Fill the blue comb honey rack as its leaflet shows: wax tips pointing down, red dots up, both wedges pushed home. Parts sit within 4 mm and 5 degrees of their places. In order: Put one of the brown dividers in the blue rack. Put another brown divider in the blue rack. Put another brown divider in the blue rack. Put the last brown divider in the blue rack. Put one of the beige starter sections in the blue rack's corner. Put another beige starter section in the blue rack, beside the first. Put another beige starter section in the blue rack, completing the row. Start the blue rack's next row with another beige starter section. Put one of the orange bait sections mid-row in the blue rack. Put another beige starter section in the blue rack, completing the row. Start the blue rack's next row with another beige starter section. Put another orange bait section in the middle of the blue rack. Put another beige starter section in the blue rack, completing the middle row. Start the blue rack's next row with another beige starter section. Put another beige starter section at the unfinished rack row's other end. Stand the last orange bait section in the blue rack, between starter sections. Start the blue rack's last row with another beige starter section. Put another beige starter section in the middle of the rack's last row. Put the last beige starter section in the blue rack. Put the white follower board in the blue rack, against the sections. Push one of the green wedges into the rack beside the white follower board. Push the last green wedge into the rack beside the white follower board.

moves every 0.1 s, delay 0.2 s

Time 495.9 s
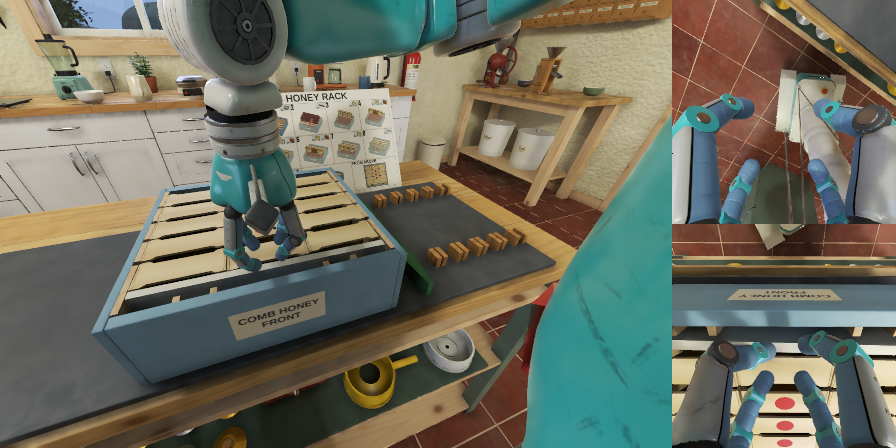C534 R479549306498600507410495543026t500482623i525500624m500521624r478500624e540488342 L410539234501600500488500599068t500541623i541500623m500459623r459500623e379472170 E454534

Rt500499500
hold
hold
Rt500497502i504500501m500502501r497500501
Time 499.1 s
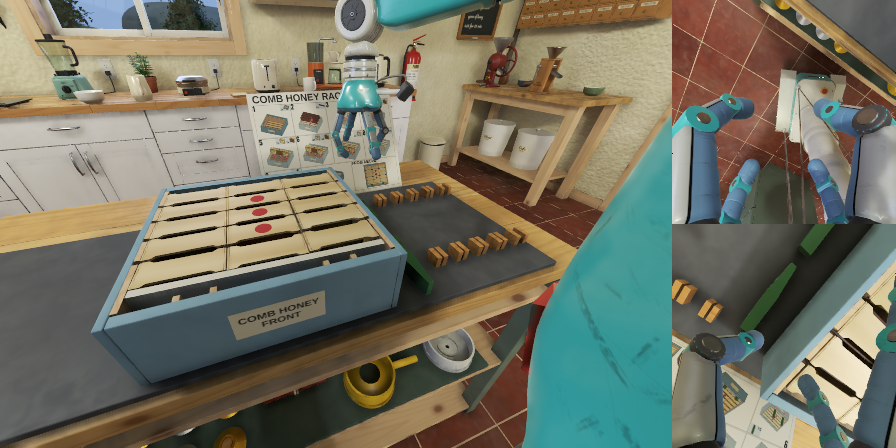C534 R514545377503599488404500473040t500472623i596500609m500525623r403500608e570477344 L410538234501600500488500599068t500541623i541500623m500459623r459500623e379472170 E454534

R504516508500498500500t500510497i498500502m500491496r502500501
R502512502t500499502i502500498m500510503r498500498
Rm500508503r499500499
hold
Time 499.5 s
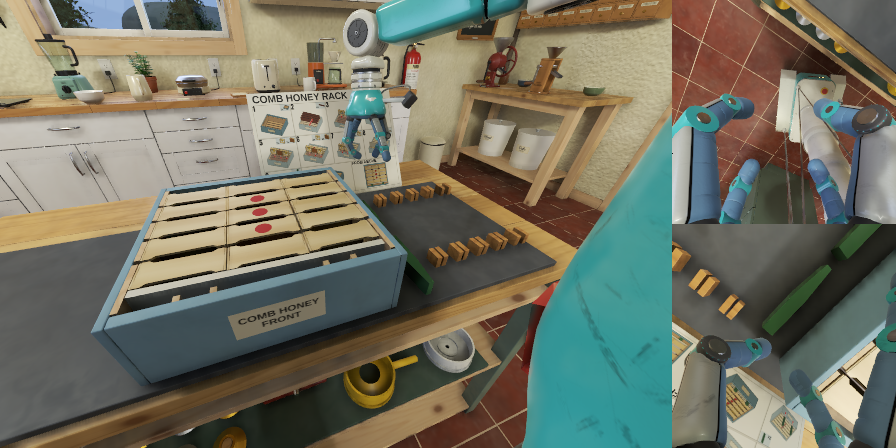C534 R516551383504599487406500467023t500479621i595500610m500515620r406500610e567481344 L410538234501600500488500599068t500541623i541500623m500459623r459500623e379472170 E454534

Rr499500500
hold
Rm500501500
hold
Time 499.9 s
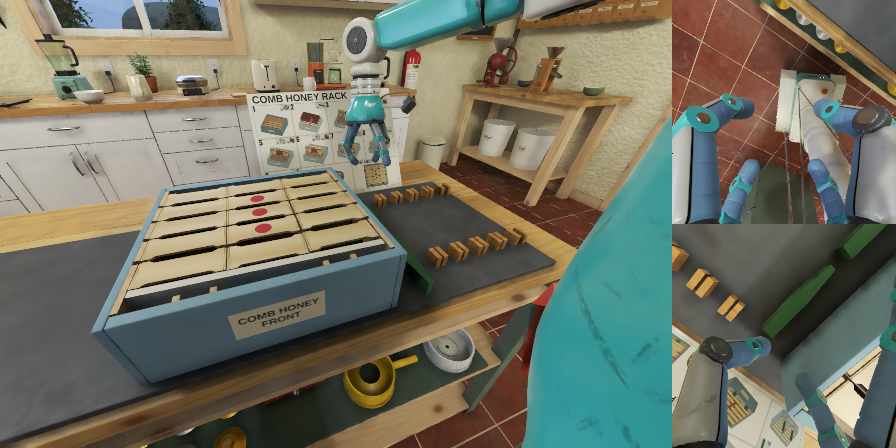C534 R517552383504599487406500467034t500476623i596500608m500524623r404500608e567481344 L410538234501600500488500599068t500541623i541500623m500459623r459500623e379472170 E454534

hold
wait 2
R501502501500501500500
R501507502
R501514502
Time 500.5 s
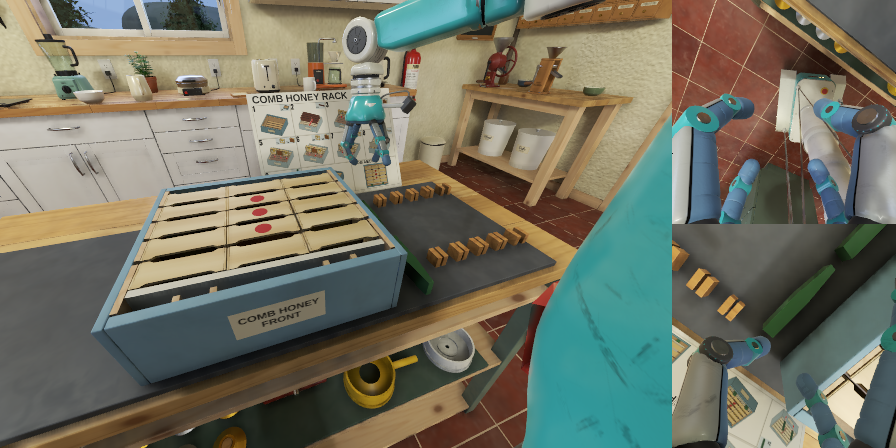C534 R517552384504599487405500467035t500476623i596500608m500524623r404500609e567482344 L410538234501600500488500599068t500541623i541500623m500459623r459500623e379472170 E454534

R501521501
R501530500
R501536499
R500538499e487520497
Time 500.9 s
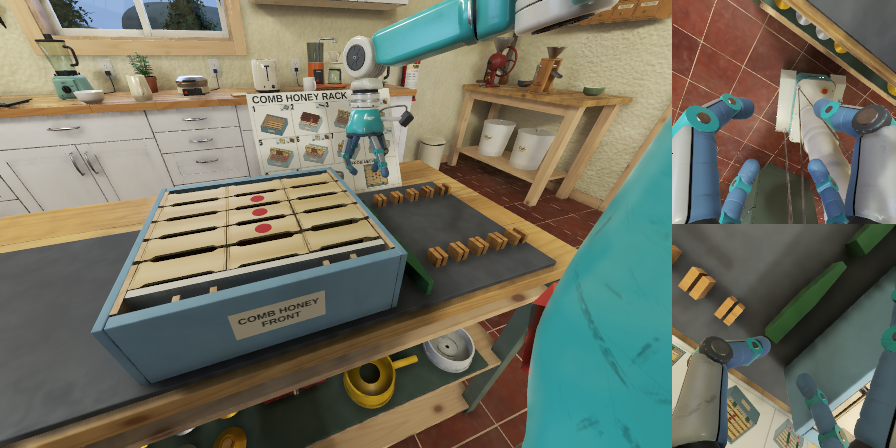C534 R517562384504599487405500468035t500476623i596500608m500524623r404500609e564487344 L410538234501600500488500599068t500541623i541500623m500459623r459500623e379472170 E454534

R500537499e487519496
R501532499e489518495
R501525499
R500516500
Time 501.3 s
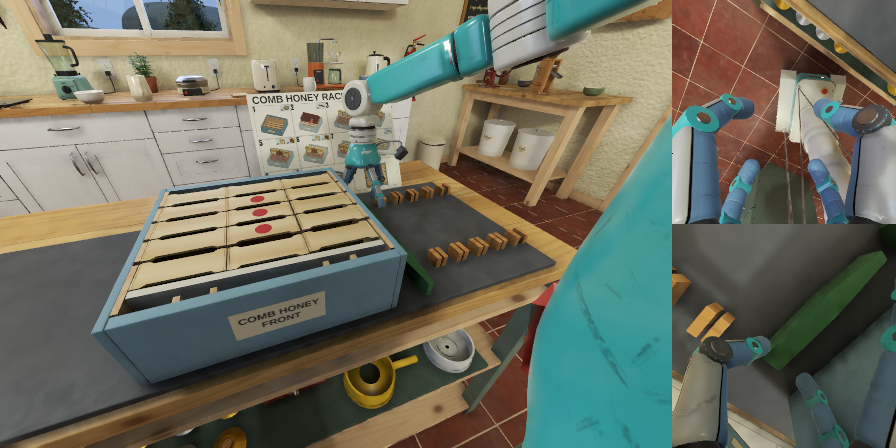C534 R517579384504599487405500468035t500476623i596500608m500524623r404500609e559496342 L410539234501600500488500599068t500541623i541500623m500459623r459500623e379472170 E454534

R500509500
R501503499
hold
hold
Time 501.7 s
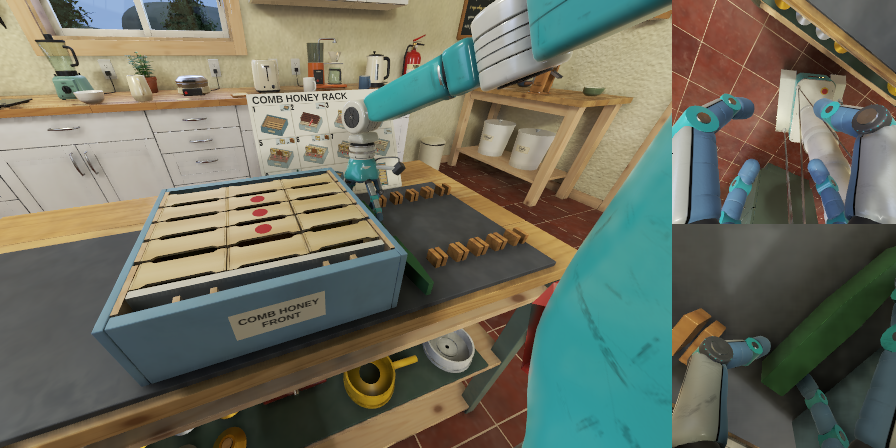C534 R517584384504599487405500468035t500476623i596500608m500524623r404500609e556500341 L410539234501600500488500599068t500541623i541500623m500459623r459500623e379472170 E454534

Rt500504500m500496500
Rt500511500m500489500
Rt500503499i500500501m500495498
Rt500502500m500498500
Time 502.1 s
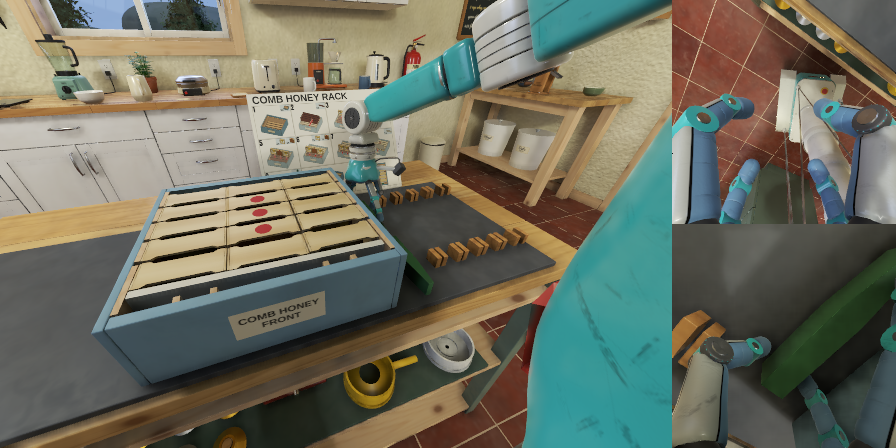C534 R517584384504599487405500468029t500479623i596500608m500522623r404500609e556500341 L410539234501600500488500599068t500541623i541500623m500459623r459500623e379472170 E454534

Rt500501500m500499500
Rt500505499i498500502m500494499r501500501
Rt500502500i500500499m500498500r500500499
Rt500502500i500500499m500498500
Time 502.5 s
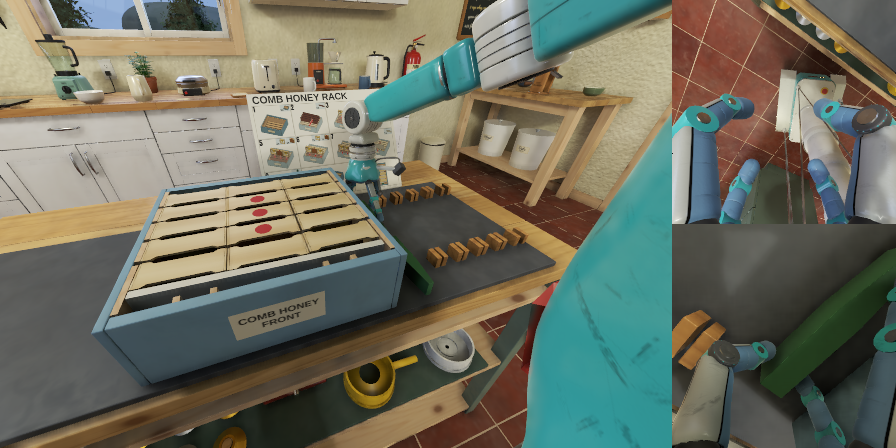C534 R517584384504599487405500468021t500483623i596500609m500517623r404500609e556500341 L410539234501600500488500599068t500541623i541500623m500459623r459500623e379472170 E454534

Rt500503499i499500500m500496498r501500500
Rt500504498i497500502m500494497r502500501
R500498500501500500500t500505498i498500502m500493497r502500502
R501492499502500501500i497500502r502500501
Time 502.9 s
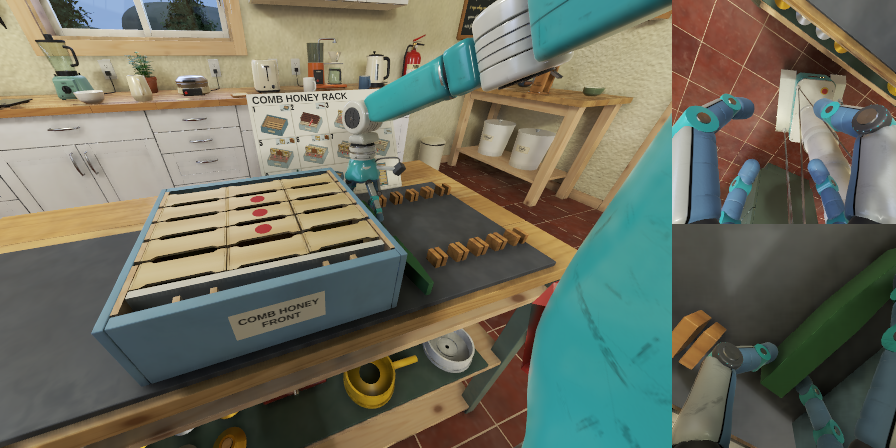C534 R517584384504599487405500468019t500484623i594500609m500516623r408500612e556500341 L410539234501600500488500599068t500541623i541500623m500459623r459500623e379472170 E454534

R501485497503501501500i497500502m500494498r501500501
R502478495504500501500i497500503
R502472495505500502500i498500502r503500502
R503470494505500503500i498500502r501500501
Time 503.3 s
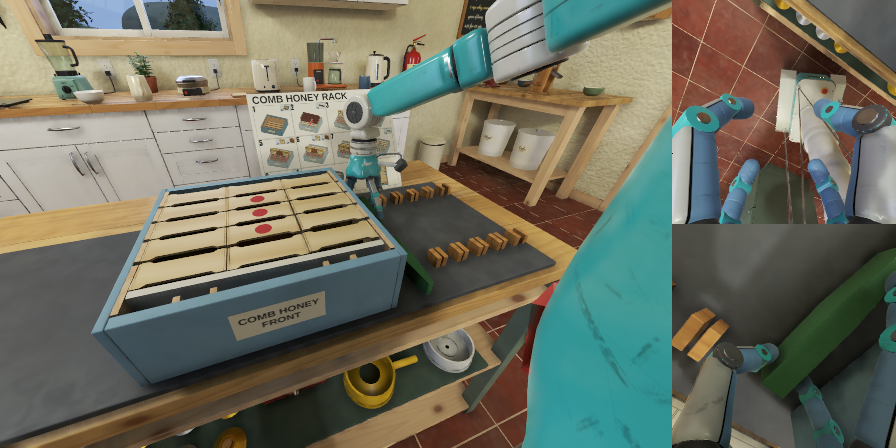C534 R517579383503600492405500468018t500484623i591500612m500516623r410500614e563495342 L410539234501600500488500599068t500541623i541500623m500459623r459500623e379472170 E454534

R503470492505500502500i495500503
R504472488504500501500i495500503r501500500
R505473486i496500503r500500499
R506475484
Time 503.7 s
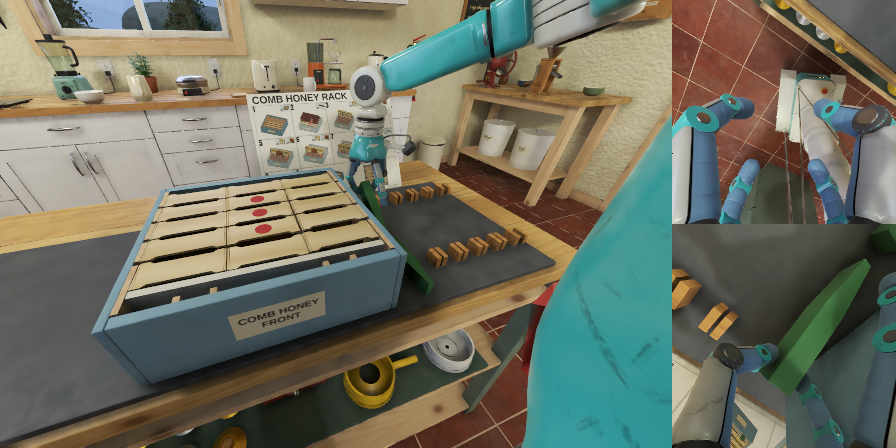C534 R518566380500600500405500468018t500484623i587500615m500516623r412500615e573486342 L410539234501600500488500599068t500541623i541500623m500459623r459500623e379472170 E454534

R506476482i498500502r503500502e516480497
R506476482i497500502r504500503
R506476485500500500500
R504478491
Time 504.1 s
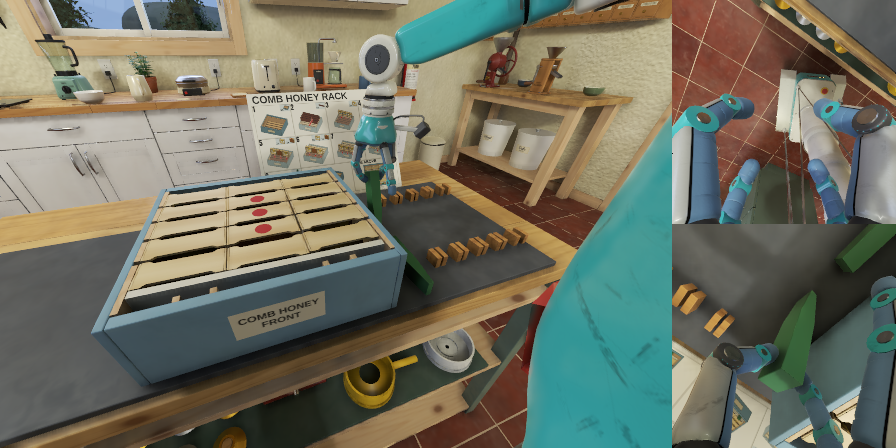C534 R521556373500600500405500468018t500484623i585500617m500516623r414500616e581477341 L410539234501600500488500599068t500541623i541500623m500459623r459500623e379472170 E454534

R502483496
R500490498
hold
hold
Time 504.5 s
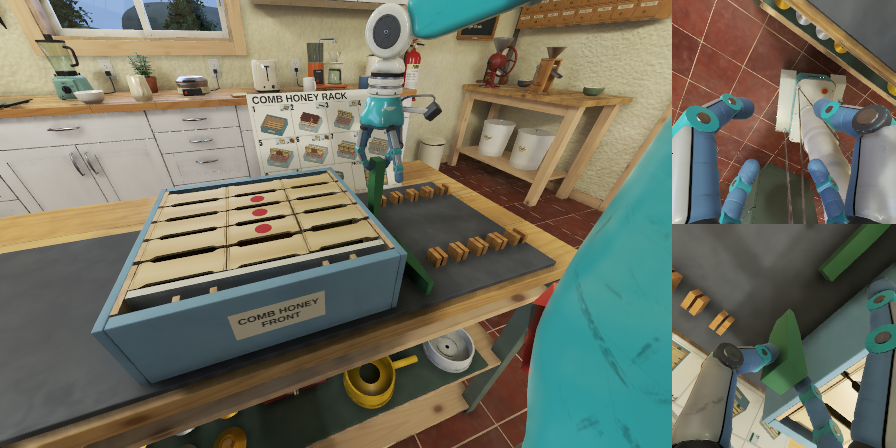C534 R522549370500600500405500468018t500484623i583500618m500516623r416500618e583473340 L410539234501600500488500599068t500541623i541500623m500459623r459500623e379472170 E454534

R501499500
hold
hold
R500491500500497500500t500510495i501500500m500485492
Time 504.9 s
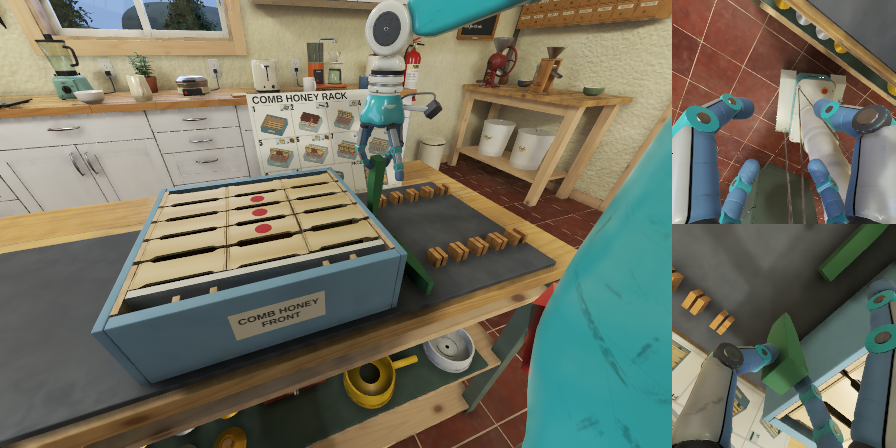C534 R522549370500600500405500468018t500484623i583500618m500516623r417500618e583473340 L410539234501600500488500599068t500541623i541500623m500459623r459500623e379472170 E454534

R500481500500492500500t500518489i499500500m500474483
R501470499500487500500t500524484i497500502m500466474r502500501
R501463499500484500500t500524484r503500502
R500460499500483500500i495500503r504500502
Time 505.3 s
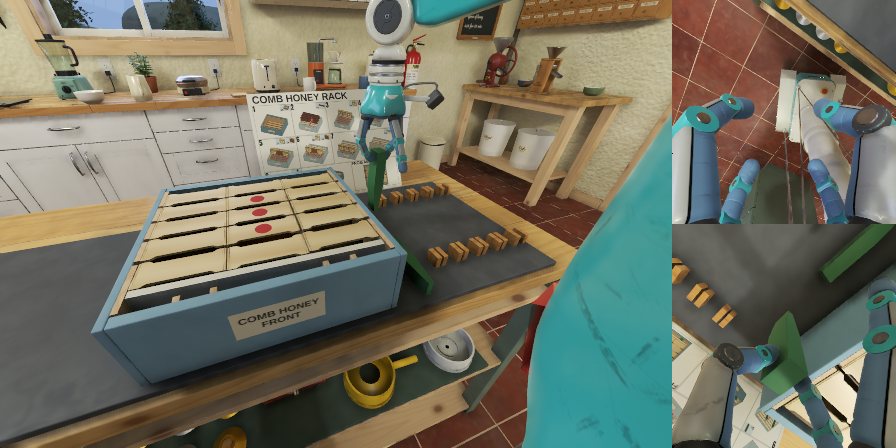C534 R522542370500600500410500457016t500486622i582500618m500515622r417500618e584470339 L410539234501600500488500599068t500541623i541500623m500459623r459500623e379472170 E454534

R499460498500482500500i496500502r504500502
R496464494500483501500
R492470488500484501500i498500501r503500501
R487481481500484502500
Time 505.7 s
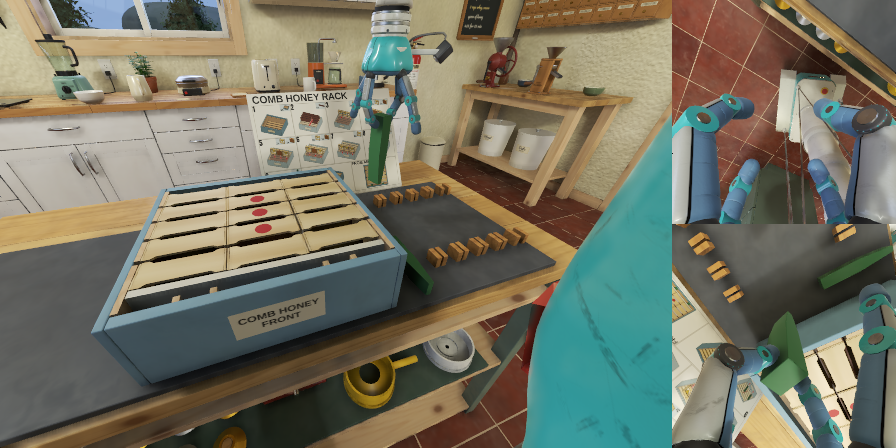C534 R521526369500600500424500435015t500486622i578500621m500515622r421500620e586464338 L410539234501600500488500599068t500541623i541500623m500459623r459500623e379472170 E454534

R482491475501484503500i498500501r503500501
R477497469501484504500e495498502
R473499463501483505500
R472500460501483505500
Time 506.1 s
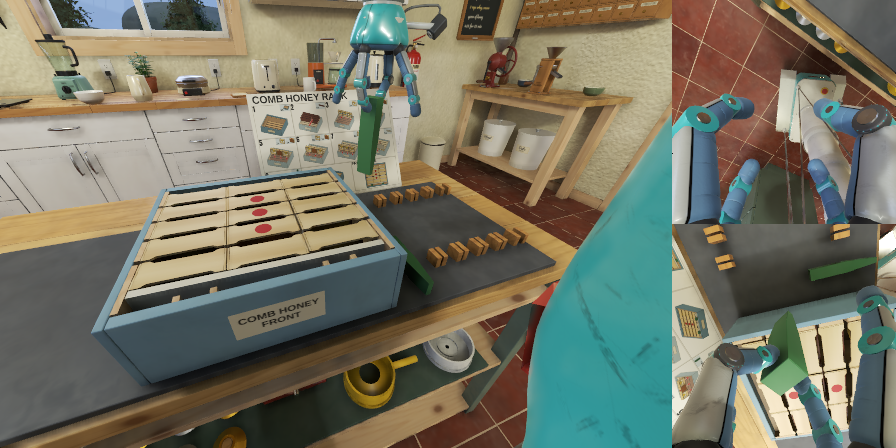C534 R513521359496600501442498418015t500486622i577500622m500515622r424500621e584463339 L410539234501600500488500599068t500541623i541500623m500459623r459500623e379472170 E454534

R472500460500483504500
R472500462500483505500
R472500462501483505500
R472500461501483505500
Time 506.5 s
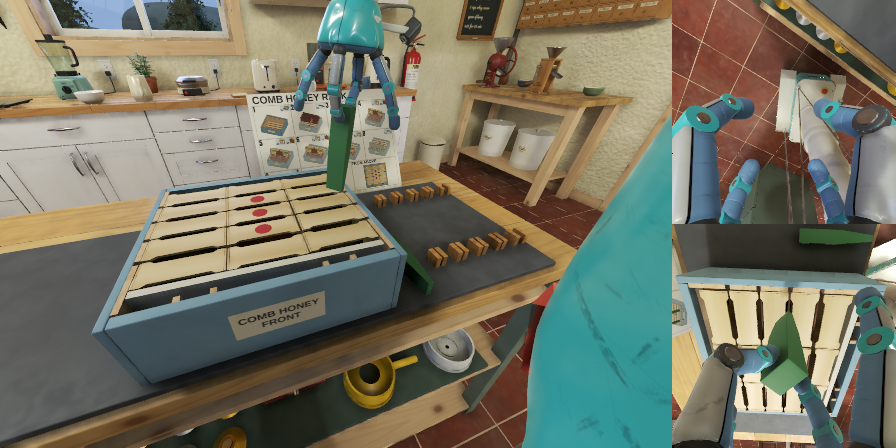C534 R500522341488599500466496406015t500486622i576500622m500515622r424500621e578466341 L410539234501600500488500599068t500541623i541500623m500459623r459500623e379472170 E454534

R471500461501483505500
R471500462501483505500e470508506
R472499461501483504500
R473500461501483504500
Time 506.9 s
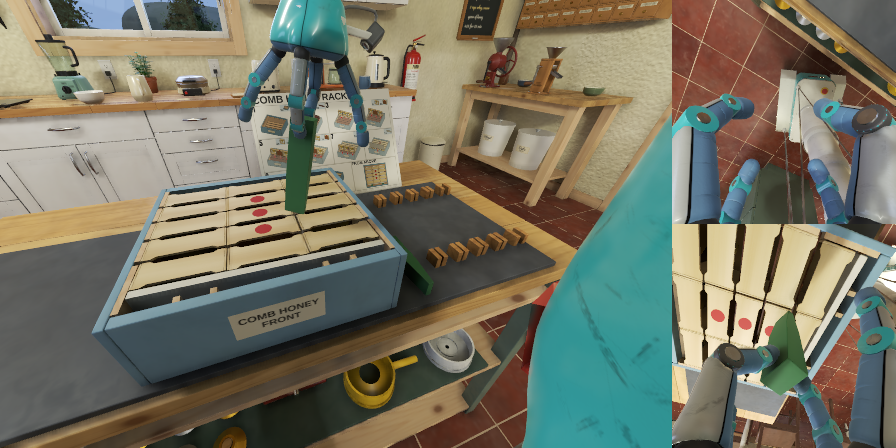C534 R486522324482598498492496400015t500486622i576500622m500515622r424500621e566470344 L410539234501600500488500599068t500541623i541500623m500459623r459500623e379472170 E454534

R472500461500483505500
R473500463500484505500
R475500465501485504500
R481501473501487504500
